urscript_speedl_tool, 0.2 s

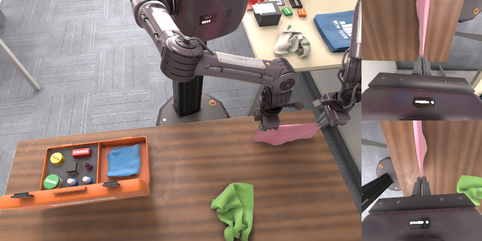R 292 806 443, 8 100 2, 6 1 -100, 3. L 515 808 460, 0 100 2, -6 -2 100, 3. Base. Camera 939, -1 86 51, 100 2 0

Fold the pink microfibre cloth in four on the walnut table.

speedl(in_tool([-0.087, -0.086, -0.066, 0.22, -0.01, -0.02]), a=5) # right
rq_move(243) # right
speedl(in_tool([0.090, 0.096, -0.057, -0.19, -0.01, -0.04]), a=5) # left
rq_move(244) # left
set_base([0.000, 0.000, 0.00])
